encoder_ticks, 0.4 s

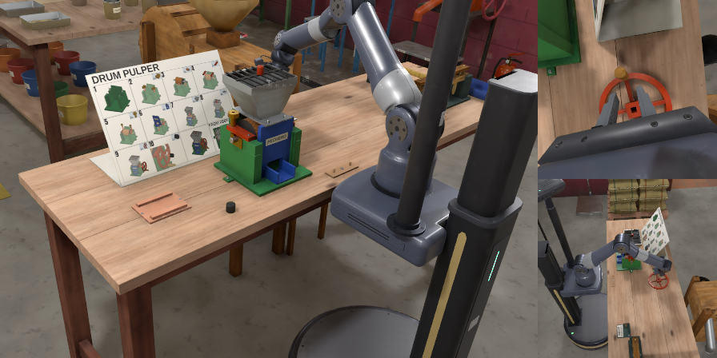R joints 10 57 61 25 72 -119, 610 -10 66, -6 42 -91, 99 15 0, 34. Torso joints 531. Base. Camera -574 1117 775, 61 -60 -51, -68 -74 6
2166,2695,2741,2331,2870,699,34,531,0,0,2048

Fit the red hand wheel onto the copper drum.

2167,2731,2744,2336,2833,681,34,531,0,0,2048
